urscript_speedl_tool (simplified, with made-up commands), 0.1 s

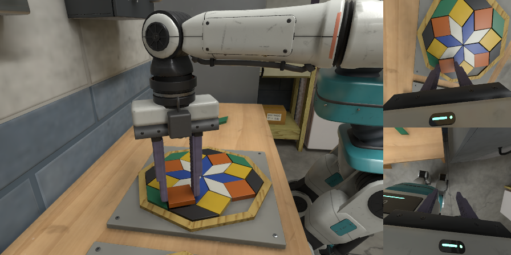R 436 29 950, 0 100 0, 40 0 92, 60. L -28 270 352, 1 100 0, 97 0 22, 46. Base. Camera 310, -1 39 92, 100 2 0

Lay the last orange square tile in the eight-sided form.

right: speedl(in_tool([0.000, 0.000, 0.000, 0.00, 0.00, 0.00]), a=5)
right: rq_move(135)
left: speedl(in_tool([0.000, 0.000, 0.018, 0.00, 0.00, 0.00]), a=5)
left: rq_move(168)
set_base([0.000, 0.000, 0.00])
